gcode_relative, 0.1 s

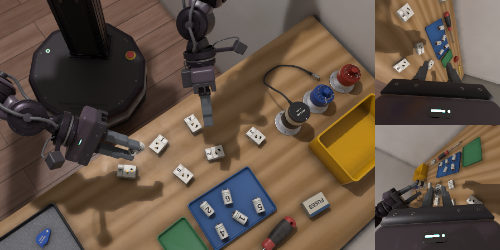R 568 284 169, 15 90 -41, 57 -42 -71, 20. L 479 449 153, 74 20 -65, 66 -4 75, 46. Camera 762 350 883, -34 7 -94, -1 100 8

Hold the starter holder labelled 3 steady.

T1 G91 G1 X5.0 Y-16.0 Z-10.5 A-3.5 B-5.8 C5.6 S0.0
T2 G91 G1 X-5.3 Y20.9 Z-14.1 A7.1 B4.2 C-2.7 S45.7
